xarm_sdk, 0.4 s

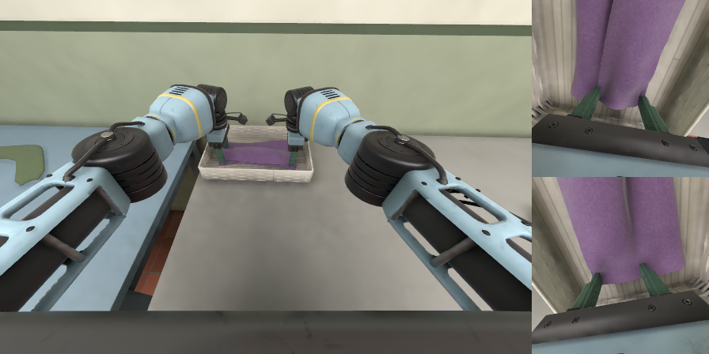R 685 -97 29, 0 0 -100, 100 -5 0, 66. L 698 158 31, 1 1 -100, -100 5 -1, 66. Base. Head 0 50. Camera 198 0 484, 64 0 -77, 0 -100 0
right.set_servo_cartesian([684.6, -96.6, 29.3, -179.9, -0.2, 87.0])
right.set_gripper_position(510)
left.set_servo_cartesian([697.7, 157.6, 31.3, -179.7, 0.3, -92.8])
left.set_gripper_position(512)
base.move(0.0, 0.0, 0.0)
head.move(0.0, 50.0)

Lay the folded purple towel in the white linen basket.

right.set_servo_cartesian([684.6, -96.6, 26.9, -179.8, 0.0, 87.0])
right.set_gripper_position(513)
left.set_servo_cartesian([696.8, 157.6, 27.4, -180.2, 0.3, -92.8])
left.set_gripper_position(574)
base.move(0.1, 0.1, 0.0)
